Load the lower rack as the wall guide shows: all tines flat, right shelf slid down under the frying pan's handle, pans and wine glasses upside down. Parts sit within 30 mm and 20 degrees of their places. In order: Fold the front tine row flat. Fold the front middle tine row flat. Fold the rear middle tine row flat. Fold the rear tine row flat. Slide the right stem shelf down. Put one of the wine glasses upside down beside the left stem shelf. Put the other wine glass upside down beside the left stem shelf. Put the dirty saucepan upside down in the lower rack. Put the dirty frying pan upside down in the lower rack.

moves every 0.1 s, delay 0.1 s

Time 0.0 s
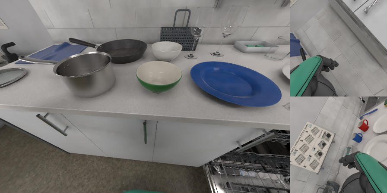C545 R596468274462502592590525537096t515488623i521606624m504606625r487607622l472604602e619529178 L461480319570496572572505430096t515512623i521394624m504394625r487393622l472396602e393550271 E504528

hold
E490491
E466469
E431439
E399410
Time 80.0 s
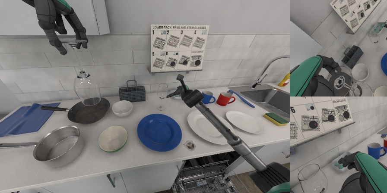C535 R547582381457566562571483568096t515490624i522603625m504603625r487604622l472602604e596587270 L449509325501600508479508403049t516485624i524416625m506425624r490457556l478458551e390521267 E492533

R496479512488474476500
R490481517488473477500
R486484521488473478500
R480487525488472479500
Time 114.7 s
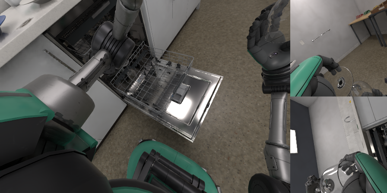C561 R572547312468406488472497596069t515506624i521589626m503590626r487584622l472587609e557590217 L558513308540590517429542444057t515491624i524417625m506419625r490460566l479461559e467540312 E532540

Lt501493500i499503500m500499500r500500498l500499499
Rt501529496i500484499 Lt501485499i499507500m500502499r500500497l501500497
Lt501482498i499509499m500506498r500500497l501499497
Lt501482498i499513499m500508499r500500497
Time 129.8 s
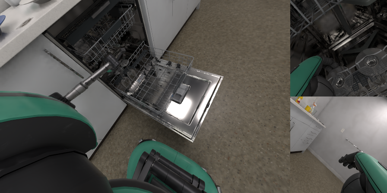C561 R616538301519581555521442579096t515488623i522606624m503606626r487606622l472604602e610554182 L414631374501599512583506444048t515486624i524417625m506427624r490457556l478458551e396563279 E532540

L498506501
L499504500
hold
L499500500500500500500
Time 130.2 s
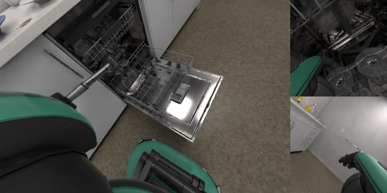C561 R616538301519581555521442579096t515488623i522606624m503606626r487606622l472604602e610554182 L413633374501599512583506444048t515486624i524417625m506427624r490457556l478458551e397564280 E532540

hold
L500500500
hold
Lt501491499i499508499m500502499
Lt500499500i500501500m500501500
Lt500501500i500499500m500499500
Lt500501500i500498500m500498500
Lt500501500i500498500m500497500
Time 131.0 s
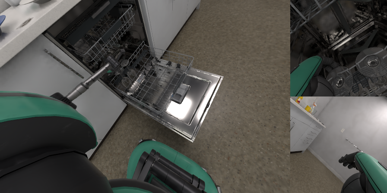C561 R616538301519581555521442579096t515488623i522606624m503606626r487606622l472604602e610554182 L413633374501599512583506444052t515489624i524416625m506426624r490457556l478458551e397564280 E532540

Lt500501500i500498500m500497500
Lt500507501i500493501m500488501r500501502l500501501
Lt501515500i500487500m500483501r500502506l501502505
Lt501517500i500488501m500480501r500501504l500501504
Lt500511500i500493500r500503504l501502504
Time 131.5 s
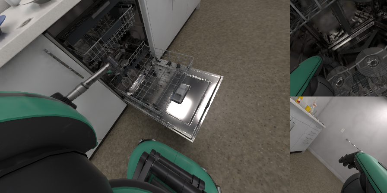C561 R616538301519581555521442579096t515488623i522606624m503606626r487606622l472604602e610554182 L413633374501599512583506444071t515496624i524407626m506413625r490458558l478459553e397564280 E532540

Lt500504500m500493500r500502504l501502503
Ll501501503
L500494499i500495498
L501481499i500492497r500500502l500500501
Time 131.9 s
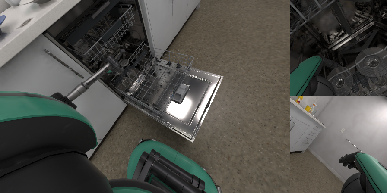C561 R616538301519581555521442579096t515488623i522606624m503606626r487606622l472604602e610554182 L413633374501599512583506444090t515507624i524403627m506400625r490460564l479462557e397564280 E532540

L505470496i500493497l500500501
L512465492i500495498l500500501e488483500
L524467486500501499500r500499501
L538469483500504499500i501497499
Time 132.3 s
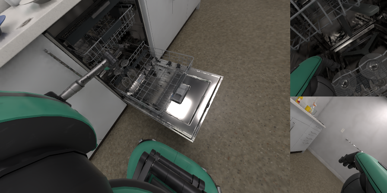C561 R616538301519581555521442579096t515488623i522606624m503606626r487606622l472604602e610554182 L415623373501599512583506444091t515507624i523401626m506400625r490460565l479461559e394559279 E532540

L550471485499510498500
L556474495499518496500
L559475504500524495500
R500499500 L560474507501526495500e508500512
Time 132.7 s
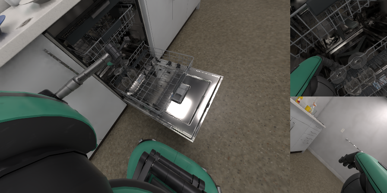C561 R616538301519581555521442579096t515488623i522606624m503606626r487606622l472604602e610554182 L433611368505599512575504434091t515507624i524401626m506400625r490460566l479461559e393558280 E532540

L559470506503527496500
L557467505504528496500
L557465503506528497500
L555462501507527497500
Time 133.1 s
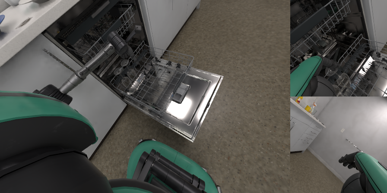C561 R616537301519581555521442579096t515488623i522606624m503606626r487606622l472604602e610554182 L457599370514598511546503411091t515507624i524401626m506400625r490460566l479461559e397558285 E532540

L553460498509527498500
L551457496511526499500
L549456494512526500500
L548454492513525500500e510495513
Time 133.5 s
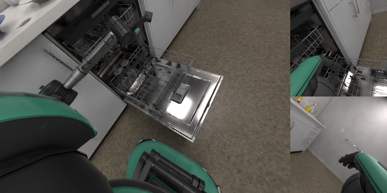C561 R616537301519581555521442579096t515488623i522606624m503606626r487606622l472604602e610554182 L479583369521597516510514401091t515507624i524401626m506400625r490460566l479461559e402558290 E532540

L546453490515525500500
L543452487516524501500
L541451484517523501500
L539449482519522502500
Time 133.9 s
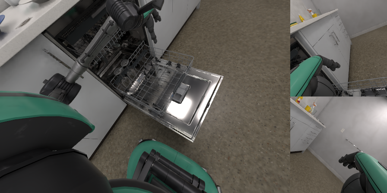C561 R616537301519581555521442579096t515488623i522606624m503606626r487606622l472604602e610554182 L498564366526593527476533409091t515507624i524401626m506400625r490460566l479461559e406556295 E532540

L537449480520522502500
L535449478520521502500
L528458481517517501500
L515477490509509500500
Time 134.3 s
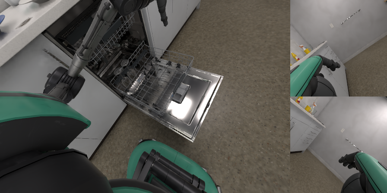C561 R616537301519581555521442579096t515488623i522606624m503606626r487606622l472604602e610554182 L514544358533585542450553432091t515507624i524401626m506400625r490460566l479461559e412554300 E532540

L504493497
hold
hold
hold
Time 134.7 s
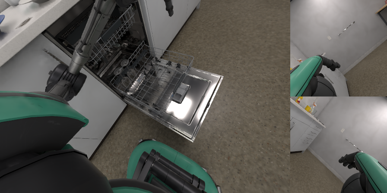C561 R616537301519581555521442579096t515488623i522606624m503606626r487606622l472604602e610554182 L518538356537581546445558441091t515507624i524401626m506400625r490460566l479461559e413554302 E532540

hold
L499500500
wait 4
Lt500501500i499496498m500499500r500501502l500500501
Lt500503499i498495498m499497500r500502518l501502510
Lt500504499i498494498m498495500r498481546l500494534
Lt500504499i498493498m498495500r497450552l495465547
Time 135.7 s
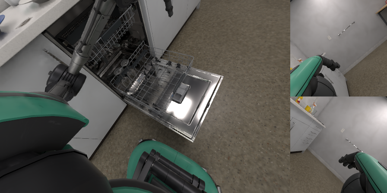C561 R616537301519581555521442579096t515488623i522606624m503606626r487606622l472604602e610554182 L518538356537581545445558441093t515508624i523401626m506399625r490462572l479462562e413554301 E532540

Lr497439533l492436531
Lr500454509l493443507
Lr500479499l498470493
Lr500490498l500490495
